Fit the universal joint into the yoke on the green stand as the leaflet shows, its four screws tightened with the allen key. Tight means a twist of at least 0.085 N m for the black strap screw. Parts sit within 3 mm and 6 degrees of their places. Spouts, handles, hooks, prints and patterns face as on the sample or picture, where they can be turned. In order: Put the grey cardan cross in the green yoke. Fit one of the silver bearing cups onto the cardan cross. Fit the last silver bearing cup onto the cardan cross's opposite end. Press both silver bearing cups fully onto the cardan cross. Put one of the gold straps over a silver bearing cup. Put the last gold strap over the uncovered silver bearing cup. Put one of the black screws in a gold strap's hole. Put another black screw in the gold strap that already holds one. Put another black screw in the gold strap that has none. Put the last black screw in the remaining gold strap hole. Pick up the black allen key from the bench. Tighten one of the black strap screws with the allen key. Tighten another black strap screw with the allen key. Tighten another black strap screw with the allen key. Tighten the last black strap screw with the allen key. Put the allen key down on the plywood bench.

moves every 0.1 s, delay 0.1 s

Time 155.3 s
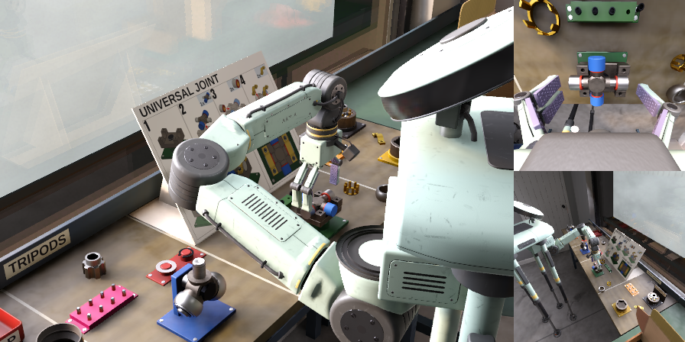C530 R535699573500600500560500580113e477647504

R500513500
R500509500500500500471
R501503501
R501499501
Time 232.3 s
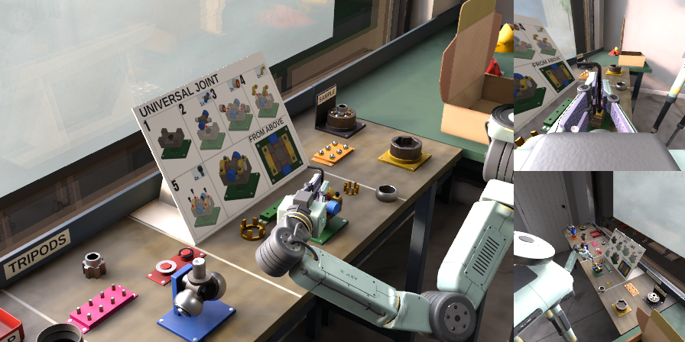C530 R534687561536500593593500464006e592729510

R500500500
hold
hold
hold
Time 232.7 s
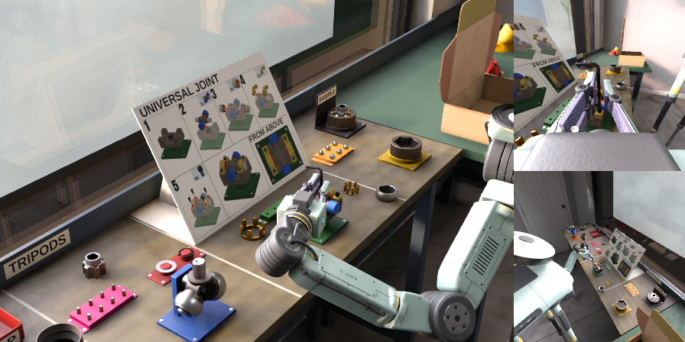C530 R534687561536500593593500464014e592729510

hold
R499500496
R496499490
R494496484498498499500
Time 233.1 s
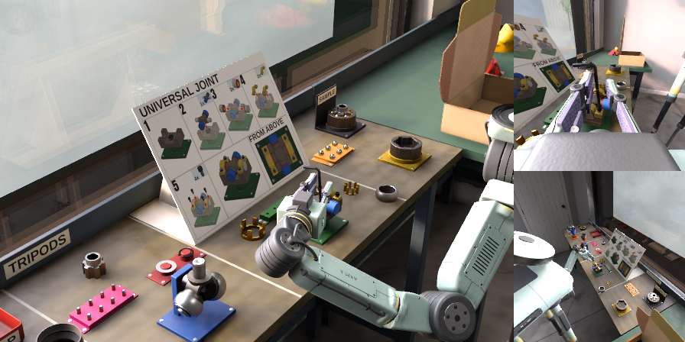C530 R534687560536500593593500464022e592729510

R493492482494496497500e500482486
R495488485489493496500
R497485491486490494500
R500484497485489493500
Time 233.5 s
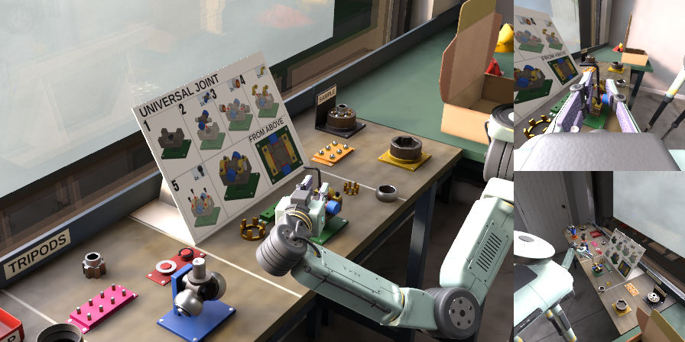C530 R531683553529509595595493471022e592723506

R501483499485489493500
R501484500485489494500
R501484499484488494500
R501485500485489493500e509471481
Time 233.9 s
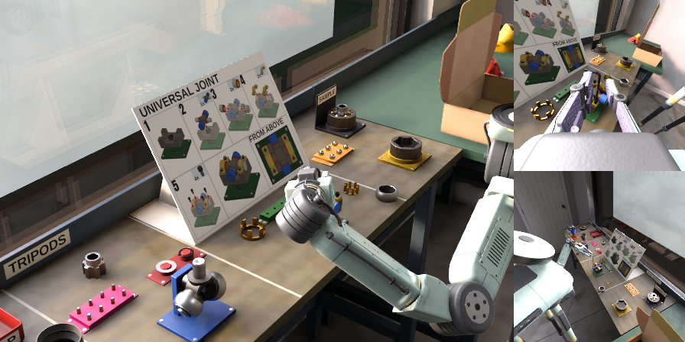C530 R532676553516527595597479490022e595714498

R501485500485489493500e507468482
R500487500485489493500
R500489501484489493500
R500492503484489493500
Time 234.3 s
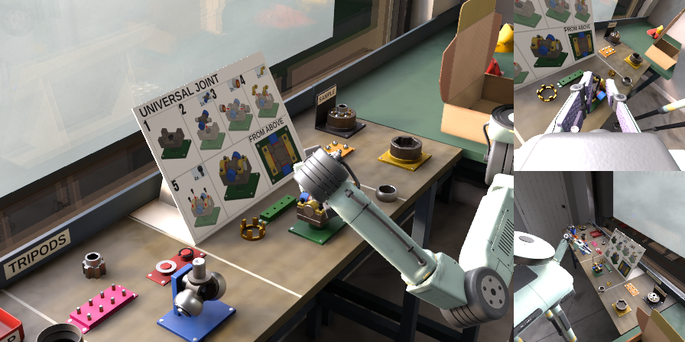C530 R532671553505547588594469511022e597702492

R501494504485489494500
R500496504485489494500
R500497505485489493500
R500498505485489493500e503466495
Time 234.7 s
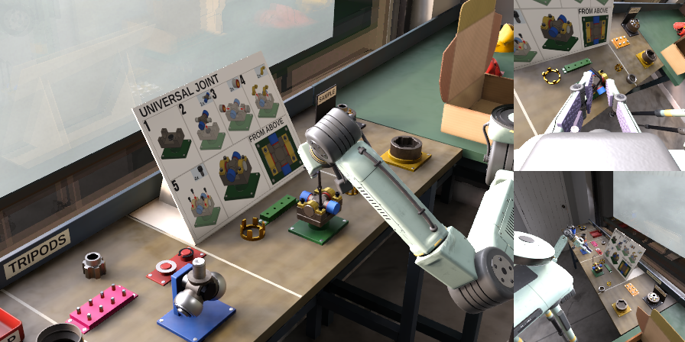C530 R532668555497565576588465533022e599690488

R500499506485489494500e503465497
R501500506485489494500
R500501507484489493500
R500501507484489493500
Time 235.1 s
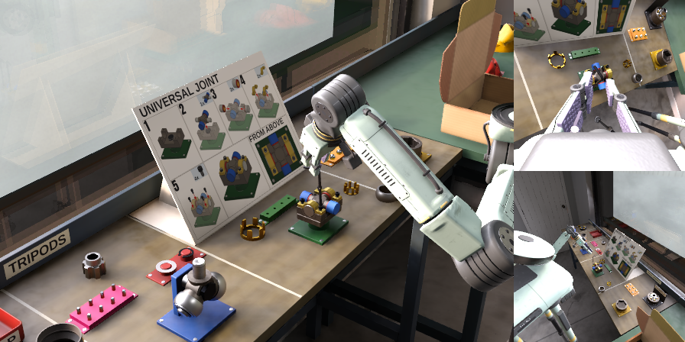C530 R532668557494580560578467553022e599676487

R500501507484488493500
R500502506485489494500
R500502507484489494500e495464510
R500502508485489494500e494464512
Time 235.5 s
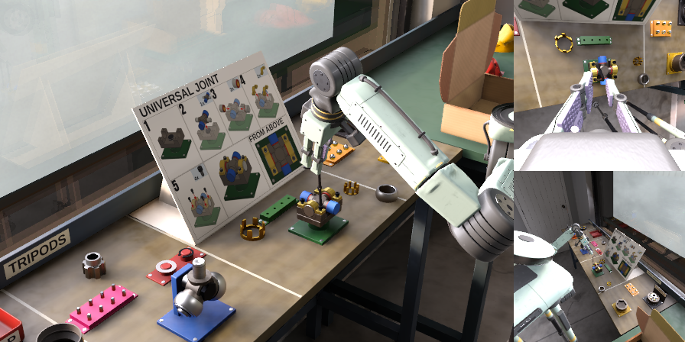C530 R532669560494592539565474572022e597662489

R501502508485489493500
R501501507485489493500
R500502507485489493500
R500501507485489494500
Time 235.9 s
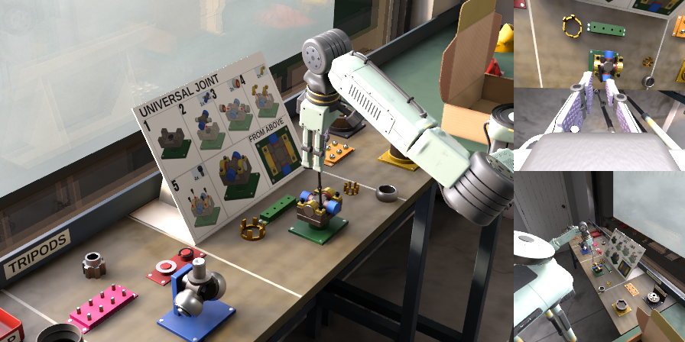C530 R532669563499598518550485585022e594648495

R500501506486490494500
R501501505488492495500
R501501504492494496500
R500500502495497498500
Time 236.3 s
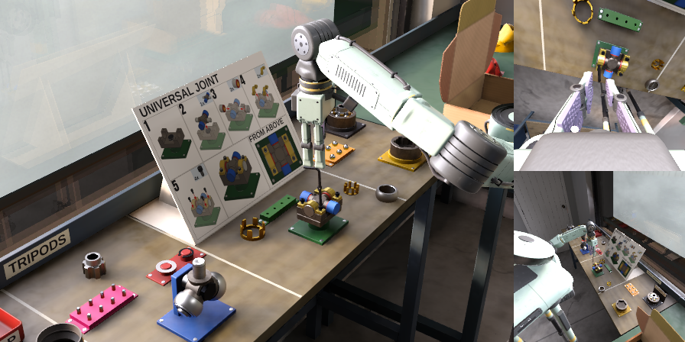C530 R532670565506600499538498593022e588638503

Re501494503
R500500500
hold
hold
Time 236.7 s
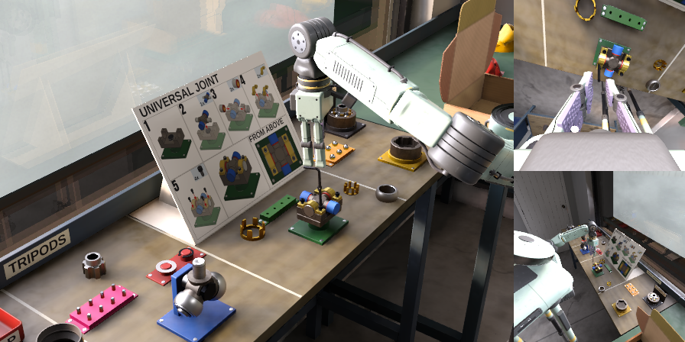C530 R533670566507600497536500593022e588635505

hold
R501504500501500500500
R501509499
R501516499
R501519499
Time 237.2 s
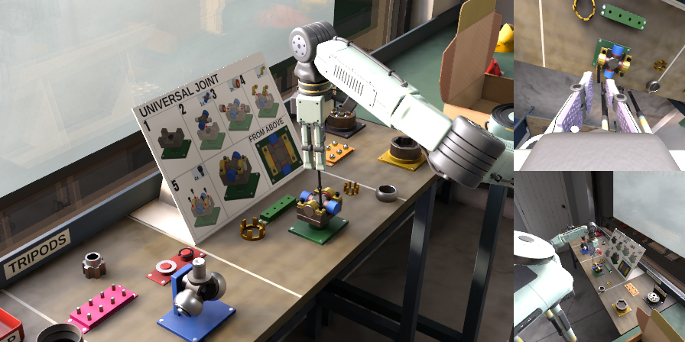C530 R533672565507600498536500593022e588636504

R501516500
R500510500
R500505500
hold
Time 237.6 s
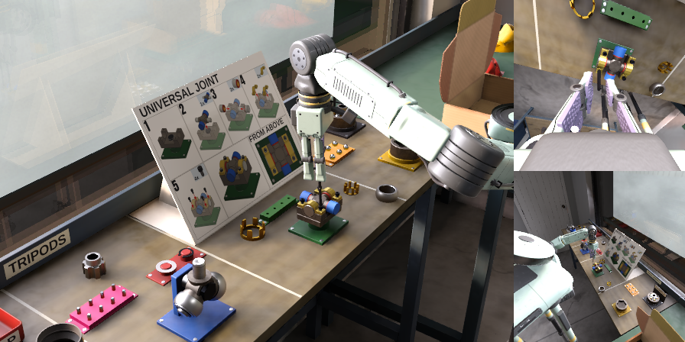C530 R533678565507600498536500593022e588639502

hold
R500500500500500499478
hold
hold
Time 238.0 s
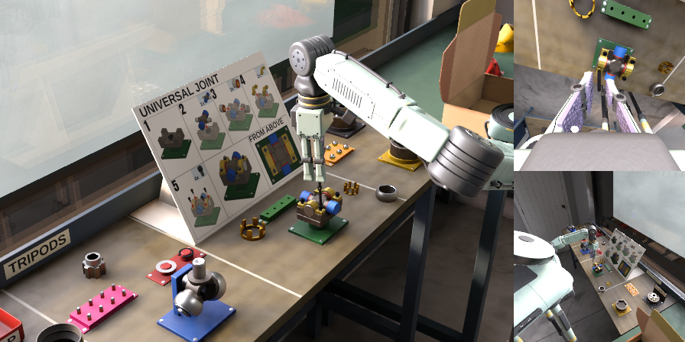C530 R533678565508600498536499593019e588640502

hold
hold
hold
hold
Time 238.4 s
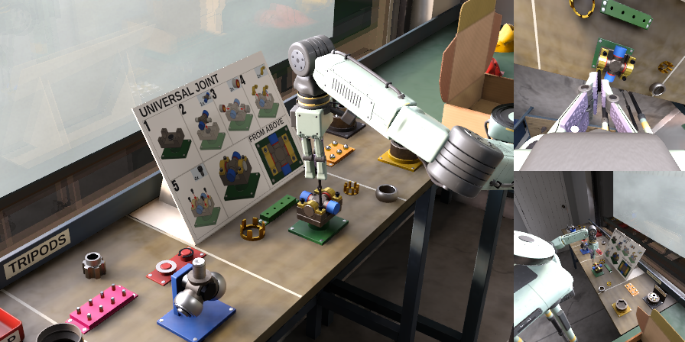C530 R533678565508600498536499593004e587640502

hold
hold
hold
R502499499501500503500
R504499499502500505500
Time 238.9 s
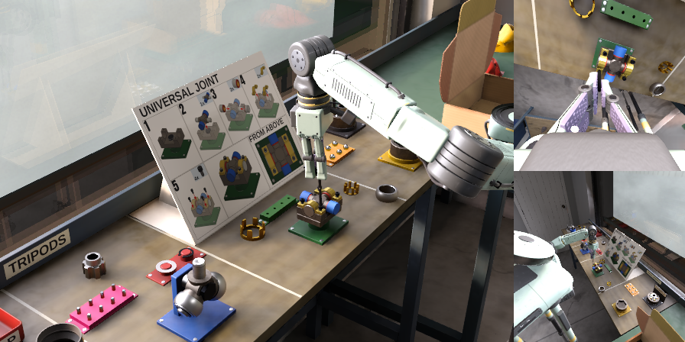C530 R533678565508600497536499593004e587640502

R505500499502500506500
R503500499502500505500e511500493
R502500499
hold
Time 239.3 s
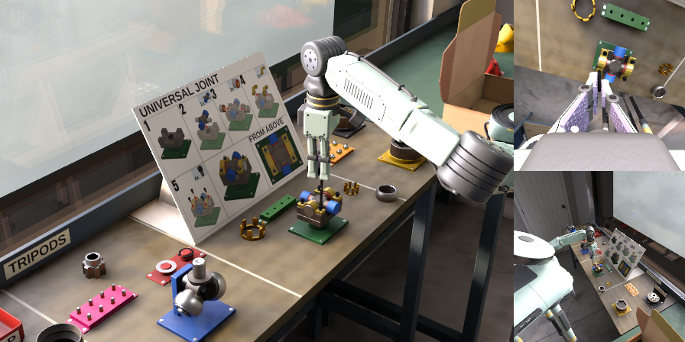C530 R535678565500600500536500593004e592640499

hold
R500500501500516500500
R501500501500534500500e491515499
R501501502500547500500
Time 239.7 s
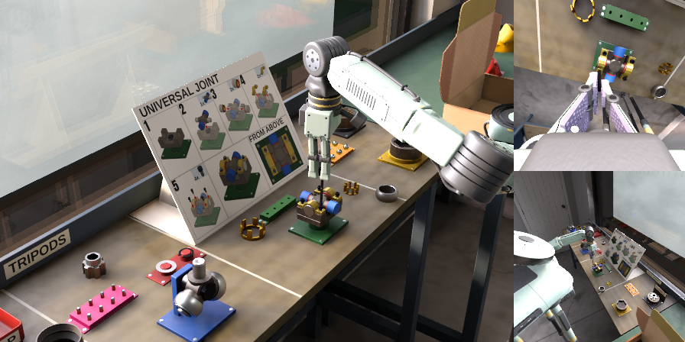C530 R535678565500600500542500591004e592641499

R501501502500550500500e495507500
R501501501500551500500e500500500
R502500501500553500500e503495500
R502500501500553500500e500502499
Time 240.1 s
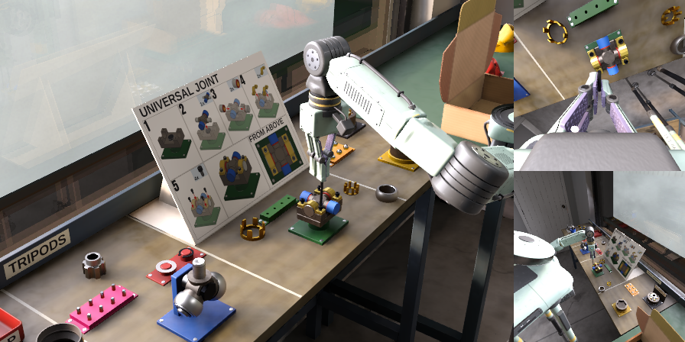C530 R535678565500600500590500543004e589645499

R502500500500553500500e501500499
R502500500500553500500e503498499
R502500499500553500500e502500499
R501500499500553500500e501501499
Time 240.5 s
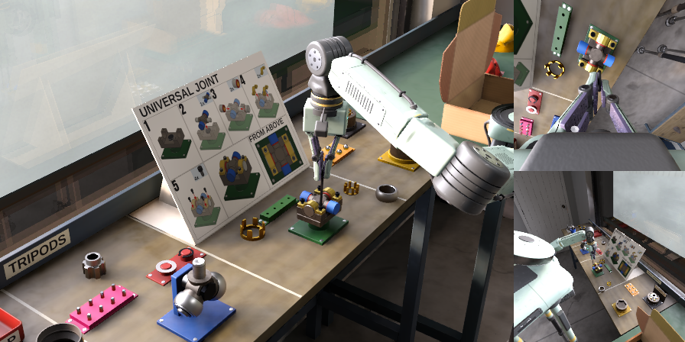C530 R536678565500600500595500470004e590645498

R501500499500553500500e500503499
R501500499500553500500e503497499
R501500498500553500500e501501499
R500500498500554500500e502500499
